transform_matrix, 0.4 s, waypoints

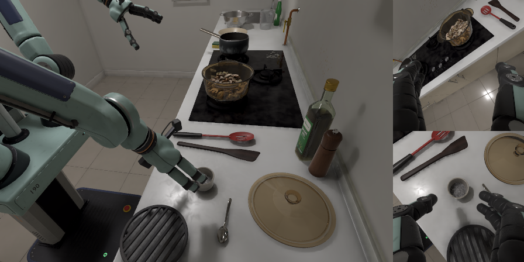R 675 -95 109, 36 37 -86, 71 -70 0, 88, tips 0 -57 177, 15 53 178, -15 53 178. L 369 504 309, 74 0 -67, -37 -84 -41, 152, tips 0 92 177, 15 -91 178, -15 -91 178. Camera 806 -479 581, -18 74 -64, 98 19 -6
right matrix: 0.605 0.712 0.357 0.675 0.611 -0.702 0.365 -0.095 0.511 -0.003 -0.860 0.109; gripper: 0.088; thumb: 0.000 -0.057 0.177; index: 0.015 0.053 0.178; middle: -0.015 0.053 0.178
left matrix: 0.560 -0.369 0.741 0.369 -0.550 -0.835 0.000 0.504 0.619 -0.407 -0.671 0.309; gripper: 0.152; thumb: 0.000 0.092 0.177; index: 0.015 -0.091 0.178; middle: -0.015 -0.091 0.178

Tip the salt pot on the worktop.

right matrix: 0.614 0.706 0.352 0.693 0.611 -0.708 0.355 -0.076 0.499 -0.003 -0.866 0.088; thumb: 0.000 -0.056 0.177; index: 0.015 0.054 0.178; middle: -0.015 0.054 0.178
left matrix: 0.561 -0.370 0.741 0.369 -0.551 -0.835 0.000 0.503 0.618 -0.408 -0.672 0.309
